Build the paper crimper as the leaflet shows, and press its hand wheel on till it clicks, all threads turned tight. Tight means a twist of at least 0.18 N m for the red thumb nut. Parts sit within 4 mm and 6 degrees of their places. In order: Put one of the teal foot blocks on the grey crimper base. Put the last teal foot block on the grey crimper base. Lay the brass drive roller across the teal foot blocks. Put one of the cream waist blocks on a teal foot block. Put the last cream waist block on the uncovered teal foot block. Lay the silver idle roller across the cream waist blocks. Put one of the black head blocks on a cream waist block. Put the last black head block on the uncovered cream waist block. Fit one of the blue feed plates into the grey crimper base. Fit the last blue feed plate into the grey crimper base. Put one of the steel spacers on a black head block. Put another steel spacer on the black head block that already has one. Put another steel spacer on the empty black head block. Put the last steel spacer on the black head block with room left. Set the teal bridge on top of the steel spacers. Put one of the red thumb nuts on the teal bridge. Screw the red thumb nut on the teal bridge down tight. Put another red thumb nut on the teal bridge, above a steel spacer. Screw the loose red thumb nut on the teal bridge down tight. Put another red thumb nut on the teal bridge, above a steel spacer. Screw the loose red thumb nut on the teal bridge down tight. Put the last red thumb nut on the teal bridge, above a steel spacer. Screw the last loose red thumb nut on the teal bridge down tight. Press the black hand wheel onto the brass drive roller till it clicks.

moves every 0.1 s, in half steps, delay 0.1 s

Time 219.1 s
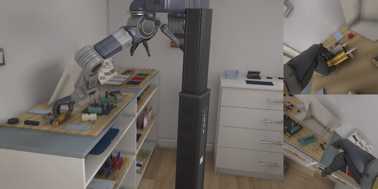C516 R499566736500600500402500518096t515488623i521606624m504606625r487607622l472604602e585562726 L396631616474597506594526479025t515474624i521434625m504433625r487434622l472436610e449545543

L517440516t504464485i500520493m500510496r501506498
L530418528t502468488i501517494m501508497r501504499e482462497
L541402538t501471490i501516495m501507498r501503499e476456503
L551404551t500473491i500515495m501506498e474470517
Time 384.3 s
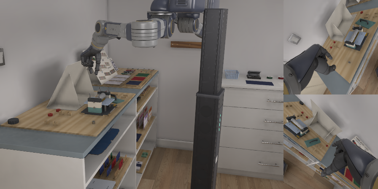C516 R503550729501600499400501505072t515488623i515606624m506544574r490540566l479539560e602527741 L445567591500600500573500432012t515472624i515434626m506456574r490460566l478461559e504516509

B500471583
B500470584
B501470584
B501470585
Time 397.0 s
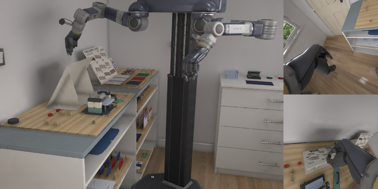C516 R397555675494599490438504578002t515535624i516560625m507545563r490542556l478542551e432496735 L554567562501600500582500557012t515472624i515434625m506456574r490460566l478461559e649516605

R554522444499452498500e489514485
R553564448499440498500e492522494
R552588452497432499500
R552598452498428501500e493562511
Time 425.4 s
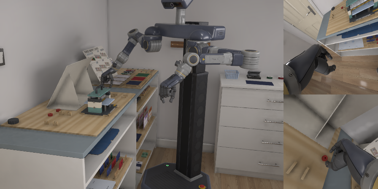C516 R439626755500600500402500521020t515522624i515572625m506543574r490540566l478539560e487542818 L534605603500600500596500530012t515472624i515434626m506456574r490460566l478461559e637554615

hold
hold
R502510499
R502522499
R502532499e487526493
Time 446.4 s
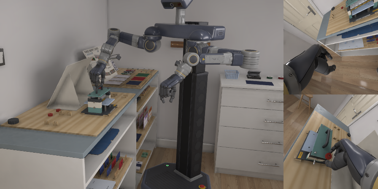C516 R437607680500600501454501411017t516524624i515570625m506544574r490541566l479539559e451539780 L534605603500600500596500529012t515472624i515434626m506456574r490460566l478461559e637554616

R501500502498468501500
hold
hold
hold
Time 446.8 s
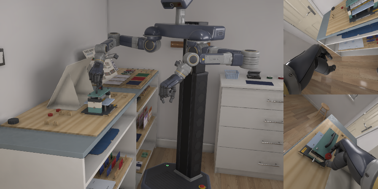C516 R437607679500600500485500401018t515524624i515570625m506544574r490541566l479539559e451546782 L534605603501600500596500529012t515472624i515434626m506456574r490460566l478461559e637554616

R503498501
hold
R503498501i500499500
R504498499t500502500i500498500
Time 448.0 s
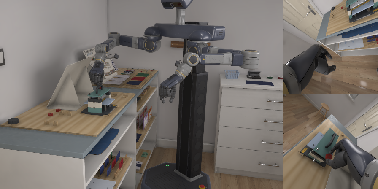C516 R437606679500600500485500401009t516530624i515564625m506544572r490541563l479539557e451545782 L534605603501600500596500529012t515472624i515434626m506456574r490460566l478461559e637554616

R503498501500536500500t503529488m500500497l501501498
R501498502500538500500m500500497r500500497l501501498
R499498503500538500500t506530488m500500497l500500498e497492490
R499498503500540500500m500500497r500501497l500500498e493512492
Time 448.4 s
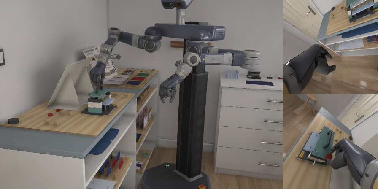C516 R438606679500600500458500409008t512530624i515564625m506544568r490541560l479541554e451538780 L534605603500600500596500530012t515472624i515434625m506456574r490460566l478461559e637554616

R499498503498540501500
R499498504500538500500t508530488m500500497r500501498l500501498
R499498504500538500500
R499498504500540500500
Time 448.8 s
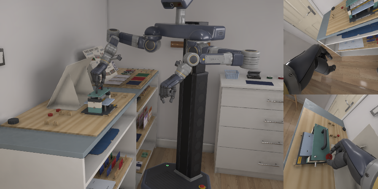C516 R438606679500600500434500425008t512530624i515563625m506544564r490542557l478541552e449539777 L534605602500600500596500530012t515472624i515434625m506456574r490460566l478461559e637554616

R501498504500540500500i505472488m500501499r500501499e491492469
R501498504500538500500
R501498504502538499500t509530488r500501499
R501498504502538499500
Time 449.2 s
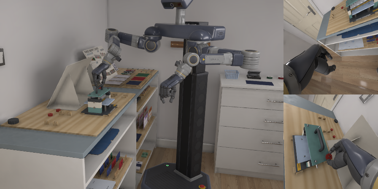C516 R437606679500600499417500444009t511530624i518563625m506545563r490542556l478541551e448538771 L534605602500600500596500529012t515472624i515434626m506456574r490460566l478461559e637554616

R501498504501526502500t511530488
hold
R501498504t514530487i502472487
hold
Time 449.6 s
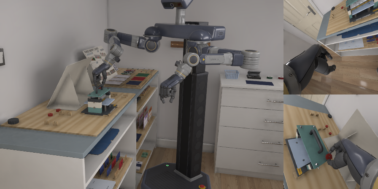C516 R437606679499600500408499460008t510531624i519563625m506545563r490543556l478541551e446539766 L534605602500600500596500529012t515472624i515434625m506456574r490460566l478461559e637554616

Rt512526490i501475489
Rt503512497i502489497
Rt496500500i499500500
Rt495499500i495502500
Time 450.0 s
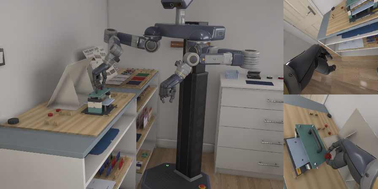C516 R437606680499600500408499461009t515530624i525563626m506545563r490543556l478541551e446539766 L534605603500600500596500529012t515472624i515434626m506456574r490460566l478461559e637554616

Rt497497500i499502500
Rt499497499i500503499
Rt499497499i499503499
Rt500497500i500502500m500500501r500500501
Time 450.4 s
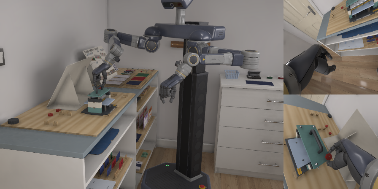C516 R437606679499600500408499460014t510526624i519567625m506545563r490543556l478541551e446539766 L534605602500600500596500529012t515472624i515434625m506456574r490460566l478461559e637554616

Rt502498500i498501500m500499505r500497503l500499504
R501500502500498500500t503499500i497500500m500498507r500498506l500499503
R501500502500494500500t504500500i497500500m500498508r500499504l501498506
R501498502500494500500m500500506r500500503
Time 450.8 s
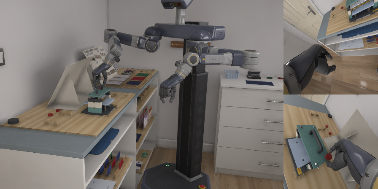C516 R437606679499600500408500460017t512524624i517568625m506544567r490540559l478540554e446539766 L534605603500600500596500529012t515472624i515434625m506456574r490460566l478461559e637554616

R503498501t502500501i499501500r500500502l501499504
Rr500500502l500500502
Rm500500501r500500502
Rm500500501r500500502l500500501
Rr500500502
R501500502t500503500i499498500r500500502
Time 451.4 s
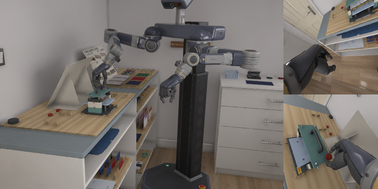C516 R437606679499600500410500457017t515524625i515570625m506543574r490540564l479539559e446539767 L534605603500600500596500529012t515472624i515434625m506456574r490460566l478461559e637554616

Rt500512500i500490500
Ri501489500
Rt500504499i500497499
Rt502513495i502489496m500500499r500500498l500500499
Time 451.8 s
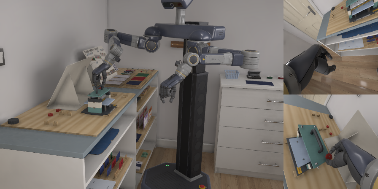C516 R437606679499600500410500457010t514529626i515565626m506543574r490540566l479539560e446539767 L534605603500600500596500529012t515472624i515434625m506456574r490460566l478461559e637554616

Rt503524490i504478491m500500497r500500497l501500497
Rt504530487i505471488
R501498502500512500500m500500497r500500497l501501497e498494486
R501498502500530500500t504530488i504471488m500500497r500500497l501500497
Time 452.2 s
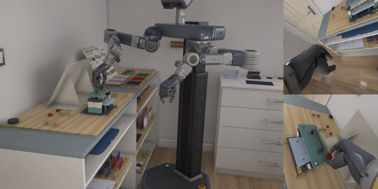C516 R437607679500600500410500457008t515530624i516564625m507544571r490540563l479539557e446539767 L534605603500600500596500529012t515472624i515434626m506456574r490460566l478461559e637554616

R500498500500538500500m500500497
R501498502500538500500m500500497r500500497l500500498e494500460
R499498504500538500500t508530488i504472488m500500497l500500498
R499498504500540500500
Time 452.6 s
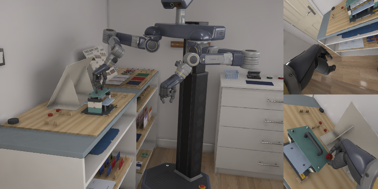C516 R437606679500600500401500484008t510531624i516564625m507544567r491540560l479539554e445539759 L534605602500600500596500530012t515472624i515434625m506456574r490460566l478461559e637554616

R500498506500540500500t511530488m500500497r499501498l500501498
R500498506500540500500e500502458
R500498506502540499500t511530488m500501498
R500498508502538499500t512530487m500501498r500501499l500501499
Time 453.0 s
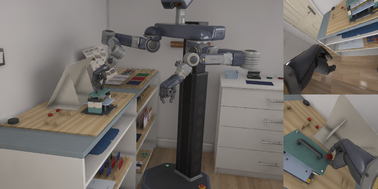C516 R437606678500600499401500514007t510531624i519563625m507544564r490541557l479540552e444540751 L534605602500600500596500530012t515472624i515434625m506456574r490460566l478461559e637554616

R500498508500526500500
Rt514530487r500501499l500501499
hold
R500498508502502499500
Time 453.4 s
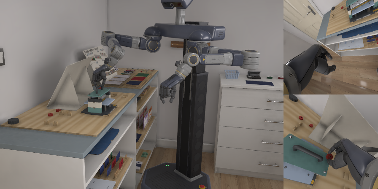C516 R437606678500600499404500528007t511531624i519563625m507545563r490542557l478541551e444541746 L534605602500600500596500529012t515472624i515434626m506456574r490460566l478461559e637554616

Rt514530487r500501499
R501498504500500500500
hold
hold
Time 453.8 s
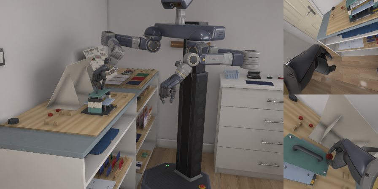C516 R437606678500600499404500528008t513531624i519563625m507545563r490543556l478542551e444541746 L534605602500600500596500529012t515472624i515434625m506456574r490460566l478461559e637554616

Rt513530487
R501498502500500500500
Rt514531486
hold
Rt500519492i503473487
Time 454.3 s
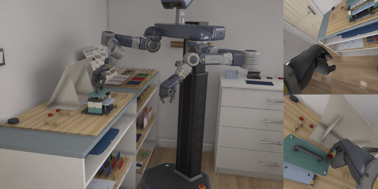C516 R437606678499600499404499528000t525540621i519561625m507545563r490543556l478542551e444541745 L534605602500600500596500529012t515472624i515434625m506456574r490460566l478461559e637554616

Rt492506498i502477489
Rt491505499
R516498505t493506498i505478489
Ri504476489
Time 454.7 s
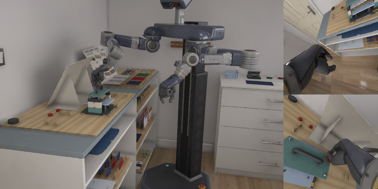C516 R436607678499600499404499528000t526555615i517556623m507545562r490543556l478542551e444541746 L533605602501600500596499529012t515472624i515434625m506456574r490460566l478461559e637554616

Rt495505497i504476489
R514498506t494499500i503482493m500500502r500500501l500500501
Rt492484505i500498499m500500504r500498506l501499503
Rt490471508i498511502m500499509r500498505l501498507
Rt491470507i498514502m500499506r500498508l500498505
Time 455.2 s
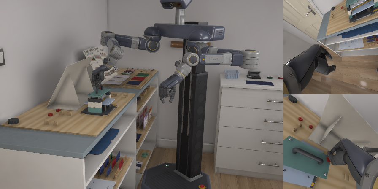C516 R436606678499600499404499528000t525553616i516557624m507544564r490542557l478541552e444541746 L534605602501600500596499529012t515472624i515434626m506456574r490460566l478461559e637554616

Rt490469507i498514502
Rt487470505i499506500m500500502r500500504l500500502
Rt493487502i500501500
Rt500501501m499500502
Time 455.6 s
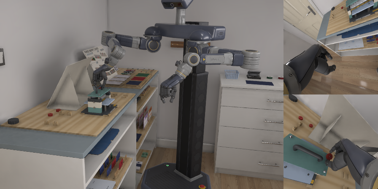C516 R438606679499600499404499528022t515521624i514572626m507543571r490540565l478539557e444541746 L534605603500600500596500529012t515472624i515434625m506456574r490460566l478461559e637554616

Rt503507500m499500502l500500501
R501498502500498500500m500500502l500500501
R502498506502482499500m500500502
R502498508502460499500t500502500
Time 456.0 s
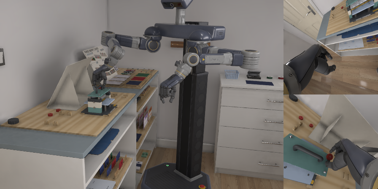C516 R437606678500600500404500527020t515522624i515571626m506543573r490540566l478539559e444541746 L534605602501600500596500529012t515472624i515434625m506456574r490460566l478461559e637554616

R500498508500446500500e502488554
R499498504498442501500e503488564
R501500502498442501500
R501500502500444500500
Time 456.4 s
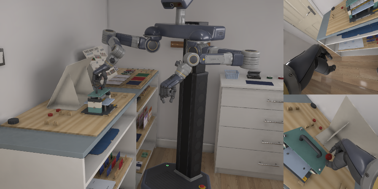C516 R437606679500600500400500497018t515524624i515571626m506543574r490540566l478540559e445539756 L534605603500600500596500529012t515472624i515434625m506456574r490460566l478461559e637554616

R501498502500462500500
hold
hold
hold
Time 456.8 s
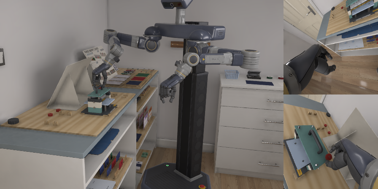C516 R437606679500600500407500464018t515524624i515571626m506543574r490540566l478540559e446540765 L534605603500600500596500529012t515472624i515434626m506456574r490460566l478461559e637554616

Rt500504500i500492500
R501500504t500511500
Rt500511500i500491500e501492497
R501500502500498500500t500501499i500494499
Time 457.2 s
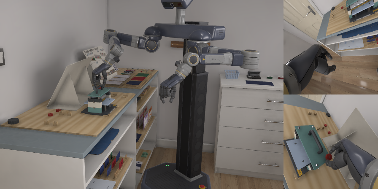C516 R437606679500600500407500464012t515528625i515566627m506543574r490540566l478540559e446540765 L534605602500600500596500529012t515472624i515434626m506456574r490460566l478461559e637554616

Rt501511496i503482495m500500498r500500498l501500499
Rt502523491i505472488m500500497r500500497l501500497
R501500504499504498500t503530488i506468485m500500497
R503498503500516500500m500500497r500500497
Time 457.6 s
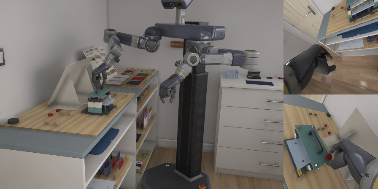C516 R437606679500600500407500463010t515528624i515563627m506543573r490540565l479540559e446539765 L534605603500600500596500529012t515472624i515434626m506456574r490460566l478461559e637554616

R504498501500528500500t502532487i502468485m500500497r500500497l500500498
R504498501500532500500t503531488m500500497l500500498
R503498501500534500500t506531488m500500497r500500497l500501498
R503498503500536500500e496498461
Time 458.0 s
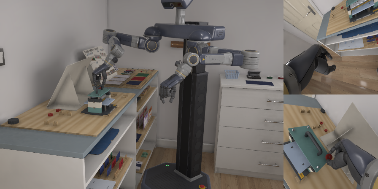C516 R437606679500600500402500480008t512529624i517563626m506543569r490540561l479540555e445539760 L534605602501600500596500530012t515472624i515434626m506456574r490460566l478461559e637554616

R501498504500536500500t510531488m500500497r500501497l500501498
R501498504500534500500
R504498505500534500500t513531488i504468485m500500497l500501498
R504498505500536500500t515531488m500501498r499501499
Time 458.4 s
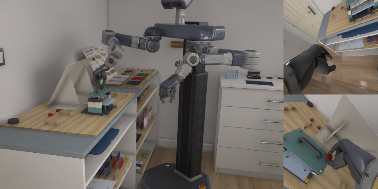C516 R437606679500600500400500503008t509530624i518562626m506543566r490541558l479541553e444540752 L534605602501600500596500530012t515472624i515434626m506456574r490460566l478461559e637554616

R502498508502534499500
R503498510502522499500
Rm500501499r500501499l500500499
Rt501526488
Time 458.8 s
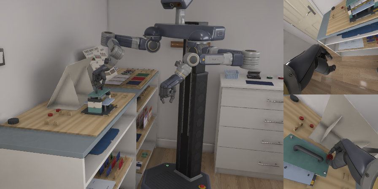C516 R437606678499600499404500528005t520533624i516561626m506544563r490542557l478542552e444542746 L534605602501600500596499530012t515472624i515434625m506456574r490460566l478461559e637554616

Rt493516492r500501499
Rt493503499
R505496503500500500500
hold
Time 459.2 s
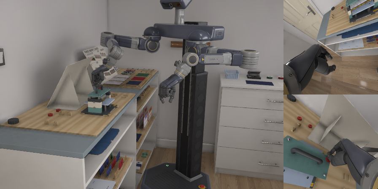C516 R435607679499600499404499529000t525553616i516556625m506545562r490543556l478542551e444542746 L533605603501600500596499529012t515472624i515434626m506456574r490460566l478461559e637554616

Rt494507497i506472486
Rt494508496
Rt495508496
Rt494502499i504480490m500500502r500500501l500500501
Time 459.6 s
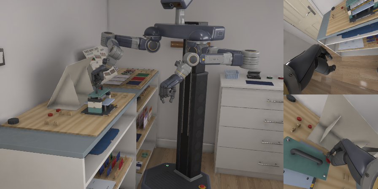C516 R435607679499600499404499530000t525551617i516554624m506545562r490543556l478542551e444542746 L534605603501600500596500529012t515472624i515434626m506456574r490460566l478461559e637554616

R511496503t492488504i501498498m500500504r500497503l501497503
Rt490475506i498513501m500497508r500498506l501498507
Rt490472506i498517501m500499506r500499508l501498507
Rt489469507i498516502
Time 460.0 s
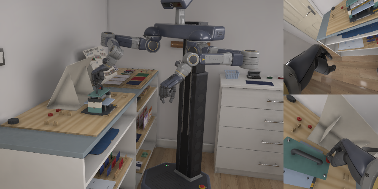C516 R435606678499600499405499530000t524549617i516557624m506544567r490540559l479539554e444542746 L534605603501600500596500529012t515472624i515434626m506456574r490460566l478461559e637554616

Rt487467507i499507501m500500502r500500504
Rt485465506m500500502l500500501
Rt483462506m500500502
Rt482462505m500500502
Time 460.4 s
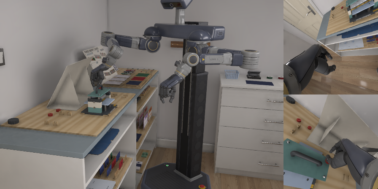C516 R434605678498600499405498530001t523541619i515571626m506543572r490540566l479539559e444542746 L534605602501600500596499529012t515472624i515434625m506456574r490460566l478461559e637554616

Rt481462504m500500502
Rt480462503i500499500m500500502
Rt479461502
Rt478460502
Rt478459501
Rt477458501
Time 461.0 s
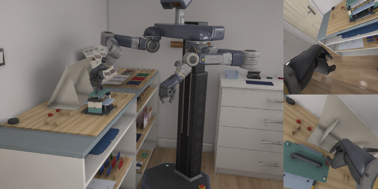C516 R433605678497600498405498531004t520538620i515571626m507543574r490540566l478539559e444542746 L534605602501600500596499530012t515472624i515434626m506456574r490460566l478461559e637554616

R524512509503494495500t477458500
R515516508503478497500t491481499
R505502503502456499500t511516502
R503500503500444500500t515524503e503486549
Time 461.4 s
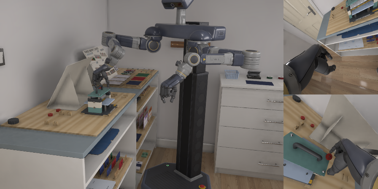C516 R438606679500600500402500519042t499500622i515571626m507543574r490540566l478539559e444542748 L535605603500600500596500529012t515472624i515434625m506456574r490460566l478461559e638554616

R501498504500442500500t513520501
R501498504500442500500t507511500
R501498502498442501500e509496562
R503498501498462501500t501502500
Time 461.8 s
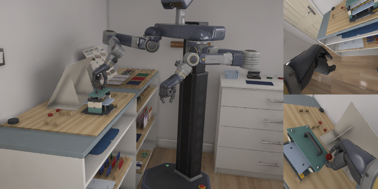C516 R437606679500600500403500475019t515523625i515571626m507543574r490540566l478539559e445540760 L534605603500600500596500529012t515472624i515434626m506456574r490460566l478461559e637554616

R501498502500486500500
hold
hold
hold
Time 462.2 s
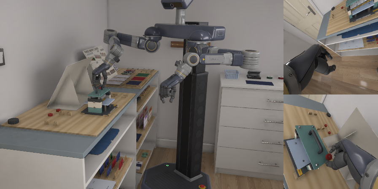C516 R437606679500600501407500463017t515524625i515571626m507543574r490540566l478539559e446540765 L534605603500600500596500529012t515472624i515434625m506456574r490460566l478461559e637554616

R501498504t500504500i500492500
Rt500512500
Ri501491500
R501500502t500504499i501491498
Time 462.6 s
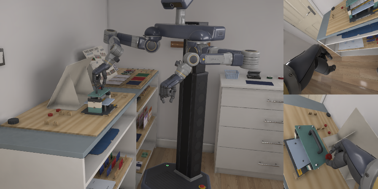C516 R437606679500600500407500464011t515529625i515566627m507543574r490540566l478539559e446540765 L534605603500600500596500529012t515472624i515434625m506456574r490460566l478461559e637554616

Rt501515494i503479493m500500498r500500498l501501498
Rt503525489i506470487m500500497r500500497
R501500502500502500500t503529488i506469486m500500497l501500497
R503498501500514500500t503530488i506469486m500500497r500500497l500500498
